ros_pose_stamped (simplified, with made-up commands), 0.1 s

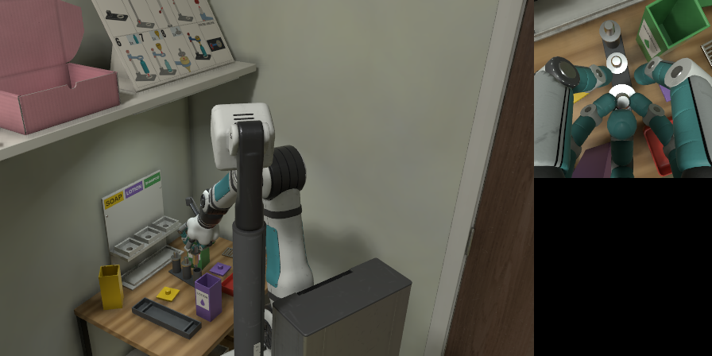R 601 -28 935, 51 4 -86, -65 -64 -41, 28, tips 0 -30 147, 30 -10 147, 9 11 147, 12 -17 93, -14 -5 146. Camera -601 530 1802, 74 -51 -43, -56 -83 2
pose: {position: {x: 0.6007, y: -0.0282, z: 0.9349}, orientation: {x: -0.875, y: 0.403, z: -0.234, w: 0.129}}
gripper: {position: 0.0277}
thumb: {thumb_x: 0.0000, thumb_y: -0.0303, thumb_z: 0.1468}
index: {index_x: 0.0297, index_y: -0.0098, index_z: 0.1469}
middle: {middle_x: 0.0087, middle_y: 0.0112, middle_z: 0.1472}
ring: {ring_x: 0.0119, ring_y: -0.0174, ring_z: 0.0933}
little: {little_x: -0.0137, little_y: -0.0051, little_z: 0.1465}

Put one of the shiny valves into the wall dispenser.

pose: {position: {x: 0.6102, y: -0.0126, z: 0.9803}, orientation: {x: -0.881, y: 0.392, z: -0.232, w: 0.131}}
gripper: {position: 0.0127}
middle: {middle_x: 0.0038, middle_y: 0.0069, middle_z: 0.1443}
ring: {ring_x: 0.0123, ring_y: -0.0173, ring_z: 0.0935}
little: {little_x: -0.0084, little_y: -0.0020, little_z: 0.1434}
